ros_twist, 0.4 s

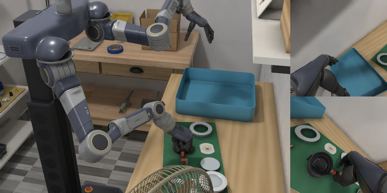R 516 -61 879, 3 0 -100, 98 19 3, 11, tips 15 28 125, 15 65 126, 7 43 72, -10 40 64, -22 40 58. L 512 400 1181, 0 0 -100, -100 0 0, 96, tips 15 12 123, 21 -106 124, 4 -106 125, -13 -107 122, -28 -104 102. Base. Camera 650 -1193 1839, -21 82 -52, 97 23 -2

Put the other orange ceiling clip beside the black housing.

right_twist: {linear: {x: 0.005, y: -0.027, z: 0.033}, angular: {x: -0.03, y: 0.03, z: 1.23}}
right_gripper: {position: 0.012}
right_thumb: {thumb_x: 0.000, thumb_y: 0.000, thumb_z: 0.000}
right_index: {index_x: 0.000, index_y: 0.000, index_z: 0.000}
right_middle: {middle_x: 0.000, middle_y: 0.000, middle_z: 0.004}
right_ring: {ring_x: 0.000, ring_y: 0.000, ring_z: 0.003}
right_little: {little_x: 0.000, little_y: 0.000, little_z: 0.000}
left_twist: {linear: {x: 0.000, y: 0.000, z: 0.000}, angular: {x: 0.00, y: 0.00, z: 0.00}}
left_gripper: {position: 0.096}
left_thumb: {thumb_x: 0.000, thumb_y: 0.000, thumb_z: 0.000}
left_index: {index_x: 0.000, index_y: 0.000, index_z: 0.000}
left_middle: {middle_x: 0.000, middle_y: 0.000, middle_z: 0.000}
left_ring: {ring_x: 0.000, ring_y: 0.000, ring_z: 0.000}
left_little: {little_x: 0.000, little_y: 0.000, little_z: 0.000}
cmd_vel: {linear: {x: 0.000, y: 0.000}, angular: {z: 0.000}}
